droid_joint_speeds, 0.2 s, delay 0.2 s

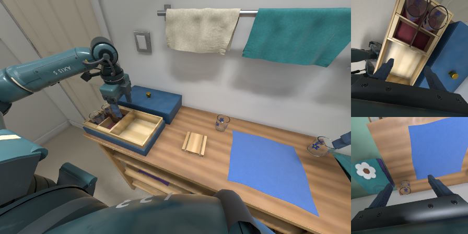R joints 110 72 -95 107 -85 93 -144, 443 -358 171, 17 0 -98, 0 100 0, 94. L joints 96 78 -82 117 -89 102 -39, 385 372 144, 7 9 -99, 98 20 8, 80. Torso joints 319. Base. Head 22 42. Camera 107 32 434, 69 28 -67, 38 -93 0

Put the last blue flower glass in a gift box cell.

[-0.07, 0.02, 0.00, -0.06, -0.08, -0.16, -0.12, 0.19, -0.03, -0.35, 0.02, 0.07, -0.08, -0.01, -0.20, 0.27, 0.000, 0.000, 0.000, 0.00, 0.00, 0.00]
